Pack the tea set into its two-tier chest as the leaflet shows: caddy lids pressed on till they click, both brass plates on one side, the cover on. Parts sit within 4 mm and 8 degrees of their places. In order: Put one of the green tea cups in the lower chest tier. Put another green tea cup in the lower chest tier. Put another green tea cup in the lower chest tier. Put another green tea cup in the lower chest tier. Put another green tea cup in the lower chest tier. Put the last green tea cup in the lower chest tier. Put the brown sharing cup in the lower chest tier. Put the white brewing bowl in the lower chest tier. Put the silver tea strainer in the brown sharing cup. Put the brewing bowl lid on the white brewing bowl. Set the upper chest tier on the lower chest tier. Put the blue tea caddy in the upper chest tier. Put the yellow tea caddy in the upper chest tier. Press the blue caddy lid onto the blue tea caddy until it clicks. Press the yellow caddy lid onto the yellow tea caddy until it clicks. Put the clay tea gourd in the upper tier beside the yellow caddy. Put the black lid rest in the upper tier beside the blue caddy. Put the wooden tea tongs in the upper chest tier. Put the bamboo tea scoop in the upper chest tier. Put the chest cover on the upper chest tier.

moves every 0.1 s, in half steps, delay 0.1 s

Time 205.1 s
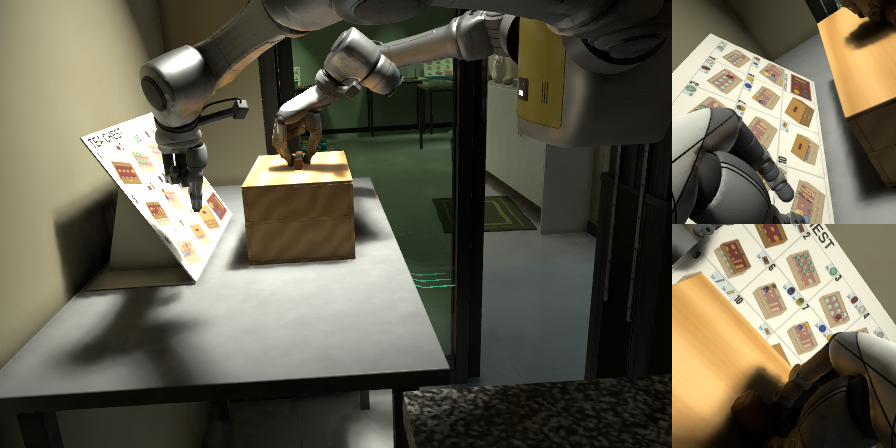C517 R480551527493597523400494497015t516535635i526565636m507566636r489547560e516509605 L440556469497600508536509407004t516464634i517435636m507453580r489456571e515480391

R503488500t500497500i500504500m500503500
R503472500i500503500m500503500
R503450500m500502500r500499503e493464496
R503428500t500500499r500499505e490422499
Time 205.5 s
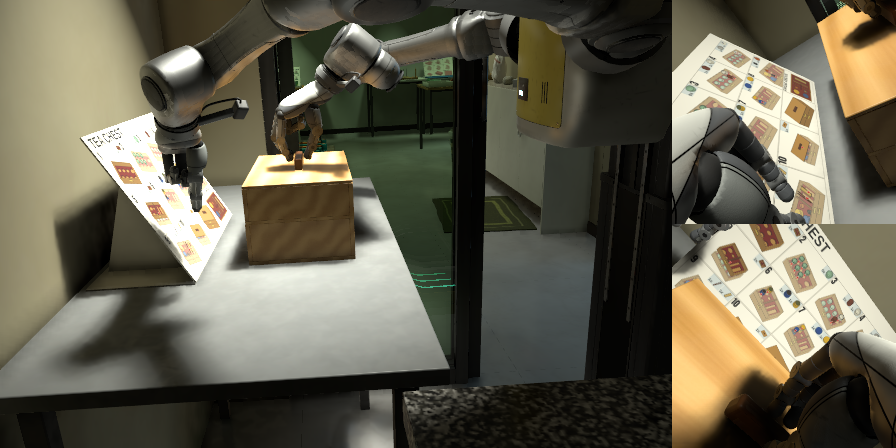C517 R480546527493597523400494497021t515532635i526569636m507569636r489547561e516505605 L440556469497600508536509407004t516464634i517435636m507453580r489456571e515480391

R503414500t500498500i500502500m500502500r500499506e493400502 Le496508505
R503408500t499495500i500505500m500505500r500499506e499396504
R503420500500500500500t499492500i500509500m500508500r500499505e503412500
R503440500t498490500i500510500m500510500r500498504e506428500
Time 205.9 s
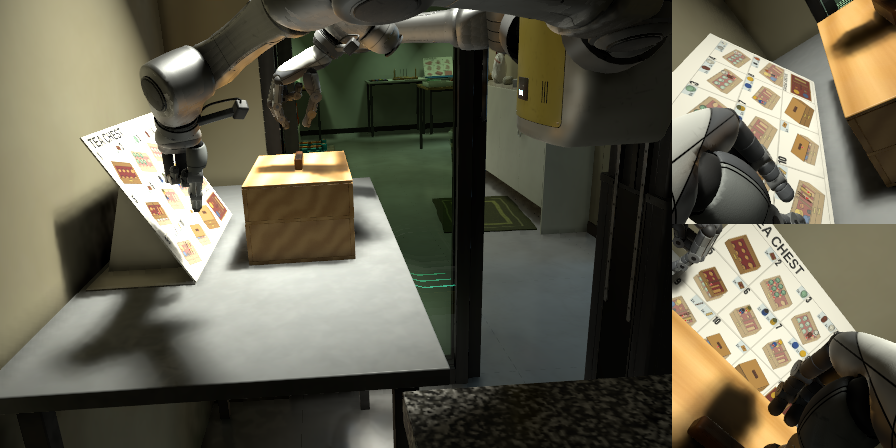C517 R480530527493597523400494497027t515529634i526572636m507572636r489545567e515489605 L440556469497600508536509407004t516464634i517435636m507453580r489456571e515480391

R502462501t498489500i500511500m500511500r500498503e506452500
Rt498489500i500511500m500511500e504476501
Rt499492500m500508500
hold
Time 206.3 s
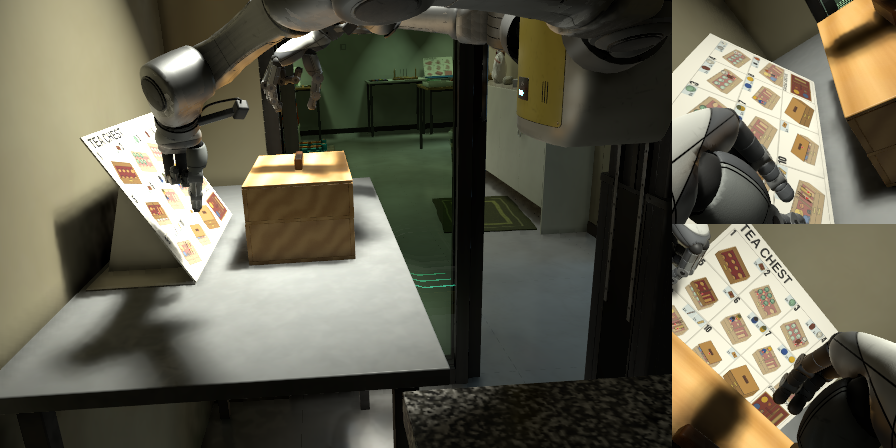C517 R480524527493597523400494497053t513516634i526586636m507586636r489543571e516478606 L440556469497600508536509407004t516464634i517435636m507453580r489456571e515480391

Rt500498500
R503498500
hold
hold
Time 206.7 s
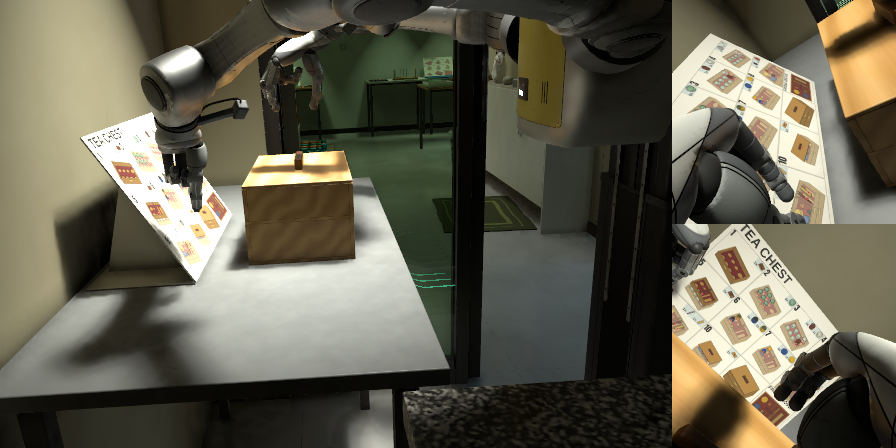C517 R480524527493597523400494497058t512514634i526588636m507588636r489543571e516477606 L440556469497600508536509407004t516464634i517435636m507453580r489456571e515480391

hold
hold
hold
hold
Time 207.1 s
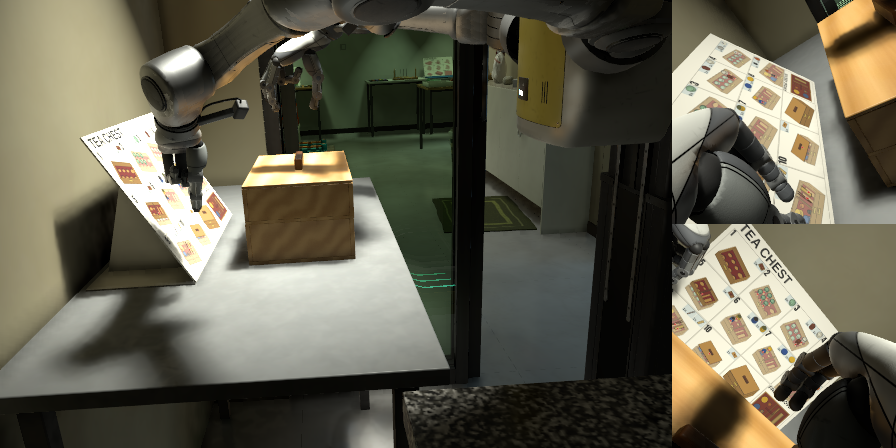C517 R480524527493597523400494497058t512513634i526588636m507588636r489543571e516477606 L440556469497600508536509407004t516464634i517435636m507453580r489456571e515480391

done
